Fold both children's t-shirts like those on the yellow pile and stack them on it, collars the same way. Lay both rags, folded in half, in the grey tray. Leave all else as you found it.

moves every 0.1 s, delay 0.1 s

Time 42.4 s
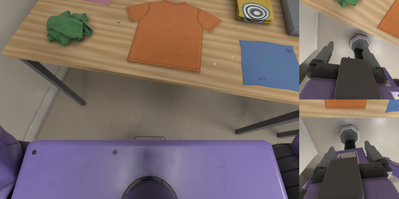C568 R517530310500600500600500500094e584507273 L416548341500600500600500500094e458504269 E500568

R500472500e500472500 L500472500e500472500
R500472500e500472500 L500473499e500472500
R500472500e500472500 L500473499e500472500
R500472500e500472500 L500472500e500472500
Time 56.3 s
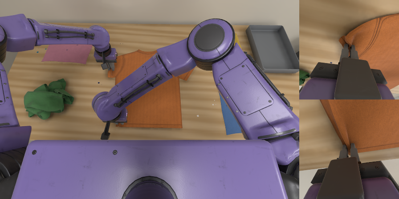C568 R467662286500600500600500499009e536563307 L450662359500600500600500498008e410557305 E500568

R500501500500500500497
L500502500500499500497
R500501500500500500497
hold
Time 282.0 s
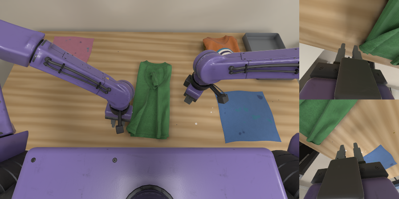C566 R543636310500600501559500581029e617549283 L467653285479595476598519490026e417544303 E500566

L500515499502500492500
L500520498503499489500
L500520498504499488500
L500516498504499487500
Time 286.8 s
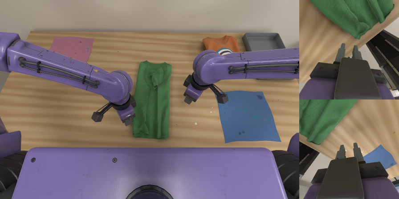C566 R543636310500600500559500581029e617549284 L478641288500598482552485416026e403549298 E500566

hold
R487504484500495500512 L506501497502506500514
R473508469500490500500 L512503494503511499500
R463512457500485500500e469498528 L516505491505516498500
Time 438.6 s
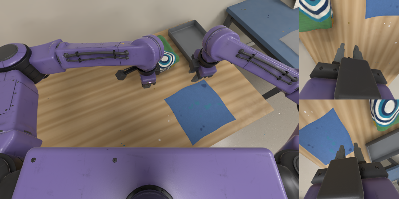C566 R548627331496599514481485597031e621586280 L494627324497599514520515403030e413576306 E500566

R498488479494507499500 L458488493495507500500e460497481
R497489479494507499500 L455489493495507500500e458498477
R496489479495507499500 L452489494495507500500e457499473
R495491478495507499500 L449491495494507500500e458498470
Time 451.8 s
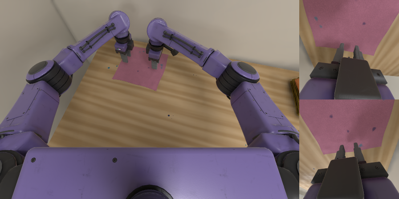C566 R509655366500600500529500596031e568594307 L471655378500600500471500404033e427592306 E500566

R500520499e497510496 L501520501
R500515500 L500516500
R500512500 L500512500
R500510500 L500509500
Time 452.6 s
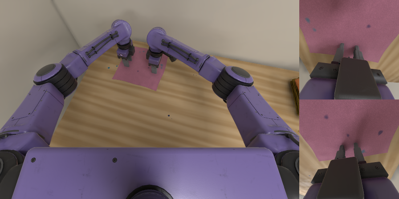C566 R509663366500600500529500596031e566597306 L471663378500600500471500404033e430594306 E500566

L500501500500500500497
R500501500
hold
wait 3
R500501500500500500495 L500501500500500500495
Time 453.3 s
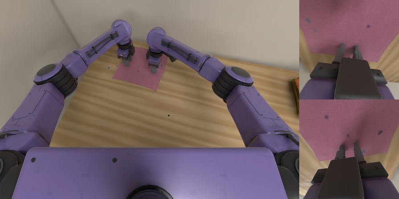C566 R509663366500600500529500596031e566597306 L471663378500600500471500404030e430594306 E500566

hold
R500501500500500500495 L500502500500500500495
hold
R500501500500500500495 L500502500500500500495
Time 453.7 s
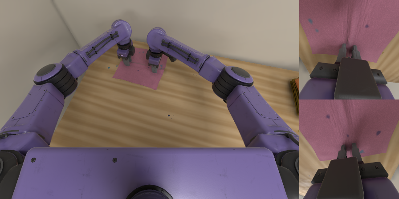C566 R509663366500600500529500596022e566597306 L471663378500600500471500404021e430594306 E500566

hold
R500502500500500500495 L500502501500500500495
hold
R501501500500500500497 L499502501500500500497
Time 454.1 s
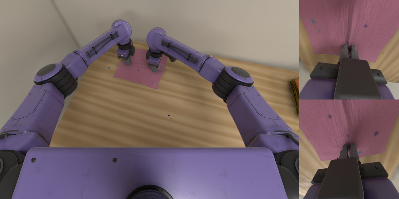C566 R509663366500600500529500596012e566597306 L471663378500600500471500404011e430594306 E500566

hold
R501502501500500500497 L499502500500500500497
hold
L499502500500500500497
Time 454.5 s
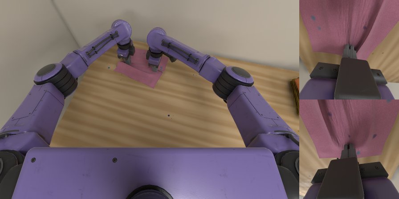C566 R509663366500600500529500596005e566597306 L471663378500600500471501404002e430594306 E500566

hold
R501502500500501499497
L499502500499500500504
hold
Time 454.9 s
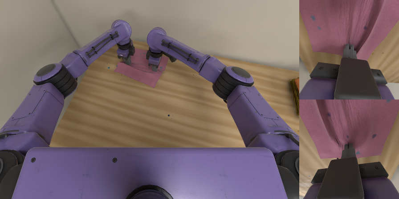C566 R509663366500600501529500596002e566597306 L471663378501600501471501404002e430595306 E500566

hold
hold
R501502500499500500504
hold
hold
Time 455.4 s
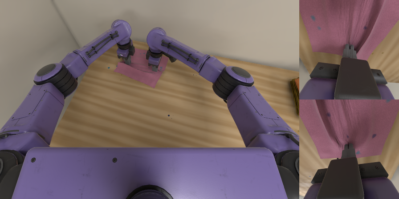C566 R509663366500600501530499596002e566597306 L471663378501600500471500404002e430594306 E500566

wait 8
R501499500 L499499500
R501495500 L499495500e499501499
R501491500 L499491500e497500499
R500487500 L499487500
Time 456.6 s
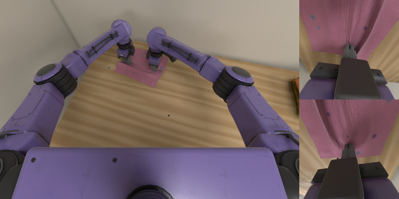C566 R509663366500600500530500596002e567597306 L471663378501600500471500404002e429595305 E500566

R500484499 L499485499
R500483499 L499482499
R500481499e504496501 L499481499500500501500
R500480499 L499480499
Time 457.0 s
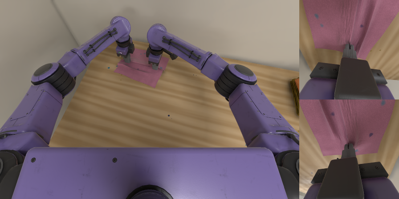C566 R509658366500600500529500596002e568595306 L471658377501600500471500404002e427593306 E500566

R500477499 L499478499
R500475498 L499475499
R500472498 L499471499e494491501
R500470498 L500469498
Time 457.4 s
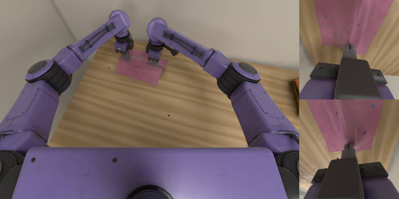C566 R509650365500600500530500596002e570592307 L471650377500600500471500404002e425590306 E500566

R500468498e504487503 L499468498
R500468498e504487503 L499467498
R500468497e504487503 L499468497
R500469497e504486503 L500469497500500500500
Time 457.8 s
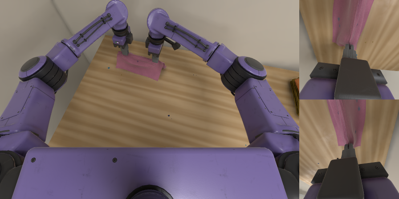C566 R509642365500600500529500596002e571589308 L470642377500600500471500404002e424587307 E500566

R500470496e504485503 L499470496
R500471495e504487502 L500471495
R500472494 L499471494
R500474493 L500473494
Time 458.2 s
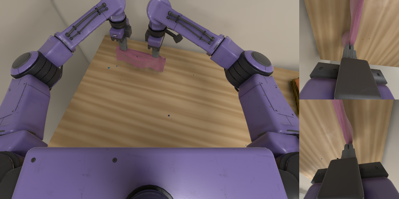C566 R508632364500600500529500596002e572584309 L470632376500600500471500404002e422583307 E500566

R501481495 L500481496
L500490497
R501496499
hold
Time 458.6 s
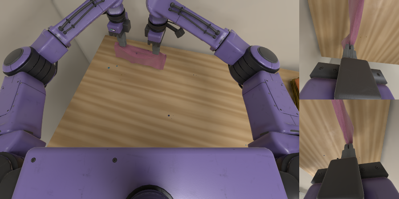C566 R509625362500600500530500596002e573580310 L471625374500600500471500404002e420580308 E500566

hold
hold
hold
hold
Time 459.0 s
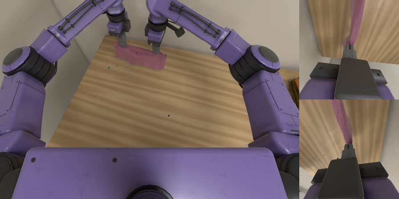C566 R509624362500600500530500596002e573580310 L471625374500600500471500404002e420580308 E500566

hold
hold
hold
hold
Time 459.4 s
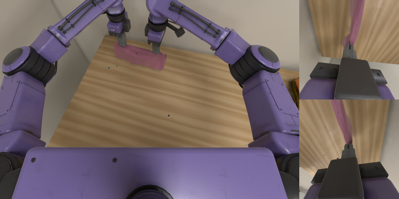C566 R509624362500600500529500596002e573580310 L471625374500600500471500404002e420580307 E500566

hold
hold
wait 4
R500496492501503499500 L501495497501504500500
R500492484502507499500 L502491493502507499500
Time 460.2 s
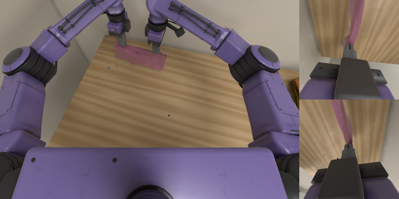C566 R509624362500600500529500596002e573580310 L471625374500600500471500404002e420580307 E500566

R500488477503510498500e515494498 L503488490503510499500
R500487474503511498500 L503487488503511499500
R500488474503511498500 L504488488503511499500
R500489475503511498500 L505488489503511498500e490502496
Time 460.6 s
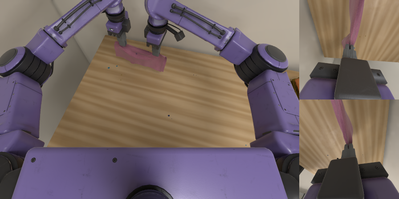C566 R508621355501600504539496592002e578578309 L472621371502600503461504408002e416579306 E500566

R499490475503512498500 L505489489503511498500e491504496
R499490475503512498500 L505490489503512498500
R498490475503512498500 L505490489504512499500
R498491475503511498500 L506491489504512499500
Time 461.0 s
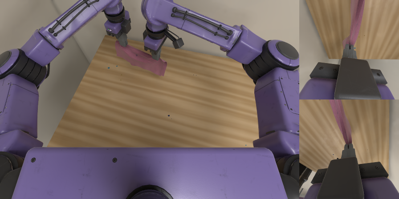C566 R508618348504600507549492587002e581575309 L473618368504600506451507413002e414580305 E500566

R498492475503512498500e502487500 L507492489504512498500
R498493475502513497500 L507493488503513497500
R497493475502513497500 L508493488503513497500
R496493475502513496500 L508493488503513496500
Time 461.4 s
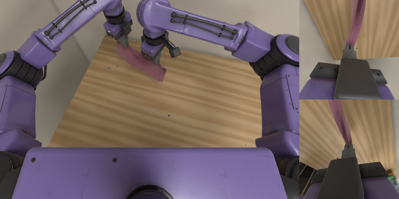C566 R507615340507599510562488578002e582569309 L476616364508599510439512422002e410581304 E500566

R496493474503513496500 L509493488503513496500e494507496
R497494475503513496500 L509494488503514496500e496508497
R497494475503513496500 L509494488503514497500
R496495475503514497500 L510494488503514497500
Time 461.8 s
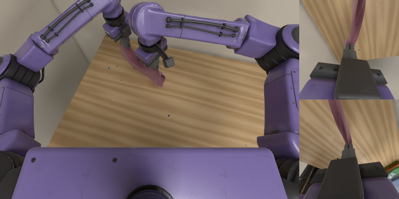C566 R506613333513599512570483569002e581563309 L478613360513599511430517431002e409582303 E500566

R496495475503514497500e489481500 L510495488503513497500
R496496475503514496500 L510496487503513496500
R496496476502513496500 L511497487503513496500
R496497477502512496500 L511497488503513496500
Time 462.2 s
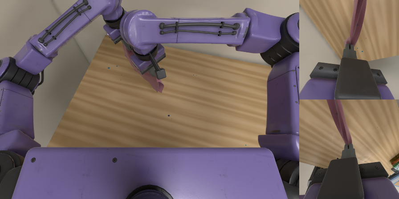C566 R505612324519597513580477555002e577555309 L482612356519597512420522444002e407585301 E500566

R497498483502509498500 L508497492
R498499490 L504499495501505499500
hold
hold
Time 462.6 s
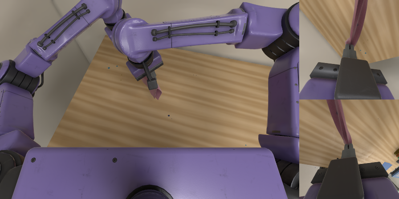C566 R504611319522597513584474547002e575551308 L484611353523597512416526453002e407585301 E500566

hold
hold
L500499500
hold
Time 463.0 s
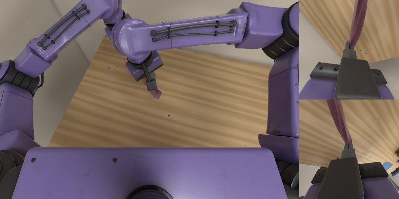C566 R504611318522597513585474547002e575551308 L484611353523597512416526453002e407585301 E500566

hold
hold
hold
hold
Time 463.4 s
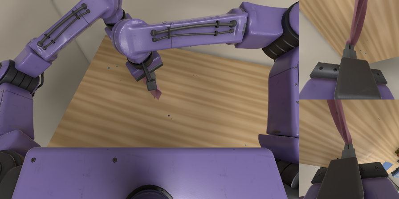C566 R504611318522597513585474547002e575551308 L484611353523597512416526453002e407585301 E500566

hold
hold
hold
hold
hold
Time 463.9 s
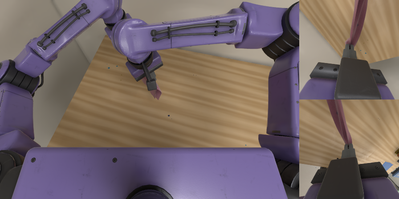C566 R504611318522597513585474547002e575551308 L484611353523597512416526453002e407585301 E500566

hold
B498500500
B489500500
B475500500
B460500500
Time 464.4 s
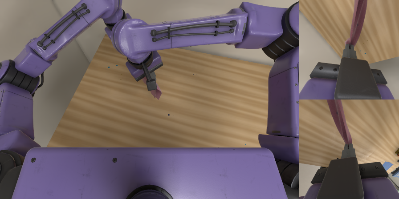C567 R504612318522597512585474547002e575551306 L484612352523597511416525453002e407585299 E500566

B448500500
B441500500
B440500500
B445500500
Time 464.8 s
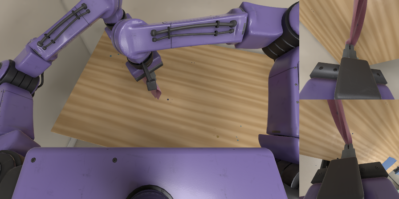C566 R504611319522597514584474547002e575551309 L484611353523597513416526453002e407585302 E500566

B453500499
B466500499
B482500500
B495500499
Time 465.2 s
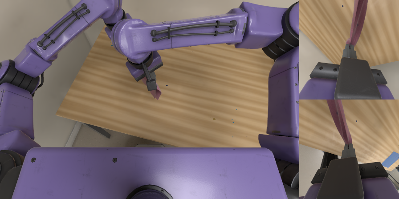C566 R504611319522596514584474547002e575551310 L484610354523597513416526453002e407586303 E500566

B500500494
B501500487
B501500480
B500500474
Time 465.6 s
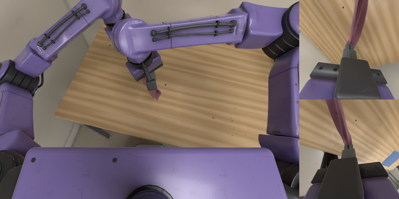C567 R504611318522597513584474547002e575551308 L484611353523597512416526453002e407585300 E500566

R502499498 L502499499 B499500468
Le502504500 B500500461
B500500455
B500500450
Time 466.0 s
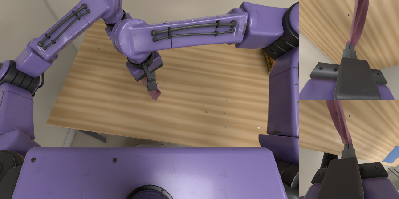C566 R504611318522597513584474547002e574551309 L485611353523597512416526453002e406586299 E500566

B500500445
B500500440
B500500435
R501500500 B500500430
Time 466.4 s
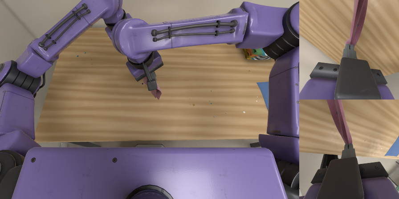C566 R504611318522597513584474547002e575551308 L484611353523597512416526453002e407586301 E500566

L501500501 B500500426
B500500423
L501499500501501500500 B500500420
B500500417
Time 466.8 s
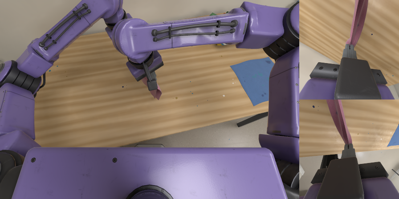C566 R504611318522597513585474547002e575551308 L485611353523597512416526453002e408586301 E500566

B500500415
B500500414
B500500412
B500500411
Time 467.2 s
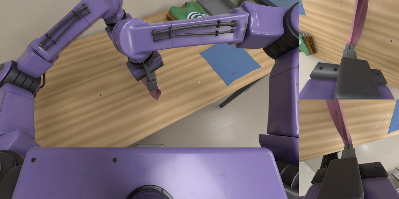C566 R504611318522597513585474547002e576551308 L485611353523597513415526454002e407586301 E500566

B500500410
B500500411
B500500412
B500500413
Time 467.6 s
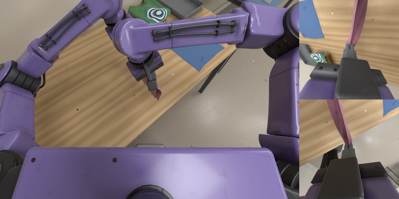C566 R504611318522597513585474547002e575551308 L485611353523597513415526454002e407586301 E500566

B500500414
B500500416
B500500419
B500500423
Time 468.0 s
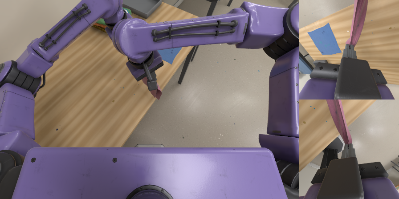C566 R504611318522597513585474547002e575551308 L485611353523597513415526454002e407586301 E500566

L500500499500500500500 B500500427
B500500430
B500500434
B500500439
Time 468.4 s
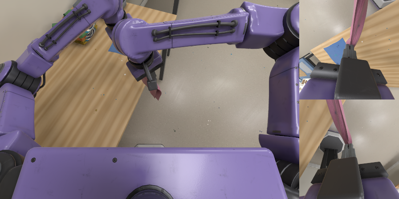C566 R504611318522597513585474547002e576551308 L485611353523597512415526454002e407586301 E500566

L499500500 B500500445
B500500450
B500500455
B500500461
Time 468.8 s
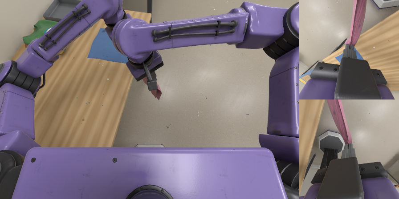C566 R504611318522597513585474547002e575551308 L484611353523597512415526454002e407586301 E500566

B500500467
R499500500 L499499500 B500500474
B500500480
B500500486
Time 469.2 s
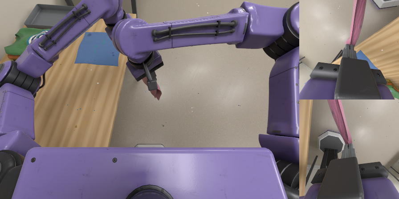C566 R504611319522597513585474547002e575551308 L484611353523597512415526454002e407586301 E500566

R499500499 L498500500
L499500500 B502500498
B509500501
B518500501
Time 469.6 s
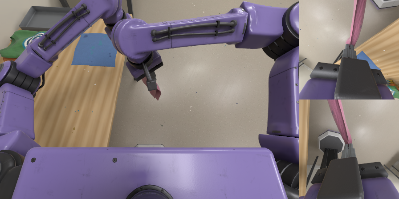C566 R504611319522597514584474547002e575551309 L484611353523597513415526454002e407586302 E500566

B528500501
B537500500
B545500501
B552500501
